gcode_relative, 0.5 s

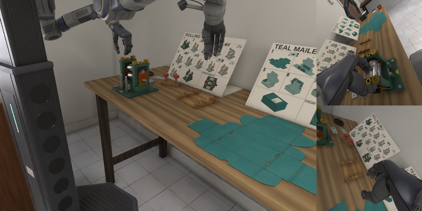R 375 -373 247, 0 0 -100, 94 35 0, 44, tips 15 17 124, 22 76 126, 4 76 126, -13 76 121, -27 78 109. L 408 104 199, 0 -1 -100, -9 100 -1, 34, tips 15 -22 124, 24 -72 126, 6 -71 126, -10 -40 66, -21 -39 59. Base. Camera -405 -717 411, 74 54 -41, 59 -81 0

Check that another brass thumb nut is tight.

T2 G91 G1 X1.5 Y0.5 Z-22.8 A0.0 B-0.3 C0.7 S34.5
